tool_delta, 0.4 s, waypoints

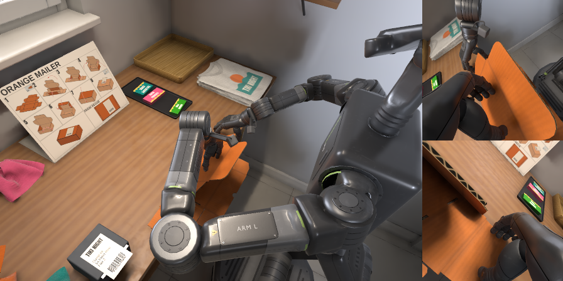R 154 839 802, -1 100 0, -96 -1 29, 65, tips 14 7 124, 21 88 125, 4 86 125, -12 89 122, -28 90 108. L 73 698 565, 1 98 -19, -46 -16 -87, 61, tips 15 -8 124, 21 -84 126, 4 -85 126, -12 -86 122, -27 -86 110. Base. Camera 856, 8 73 68, 99 -10 0

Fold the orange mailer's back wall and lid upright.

R500497511501500500502t501499500i500500500m500502501r500500500 L457501546502499503501t500500500i501498499m500500500r500500500l500497499 B500500500
